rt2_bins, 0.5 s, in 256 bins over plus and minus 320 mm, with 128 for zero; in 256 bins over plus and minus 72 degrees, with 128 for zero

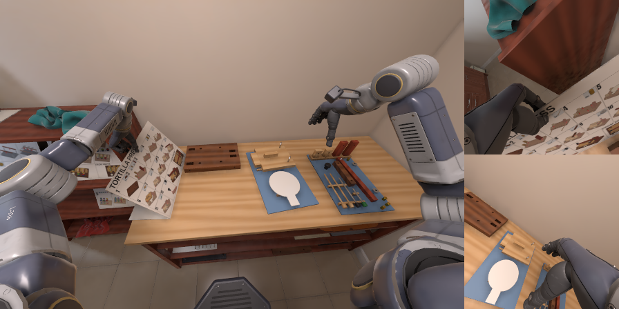R 504 -337 415, 0 0 -100, 100 0 0, 96, tips 15 -12 123, 21 106 124, 4 106 125, -13 107 122, -28 104 102. L 646 382 250, -1 -27 -96, -6 -96 27, 0, tips 15 -41 124, 25 -52 126, 7 -53 125, -10 -43 56, -22 -42 51. Base. Camera 115 -7 732, 69 -6 -72, -9 -100 0

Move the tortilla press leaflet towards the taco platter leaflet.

0 128 128 128 128 128 128 0 128 128 128 128 128 128 128 128 128 128 128 128 128 128 128 128 131 126 128 128 128 255 128 128 128 128 127 128 128 127 129 128 128 128 128 128 128 128 128 128
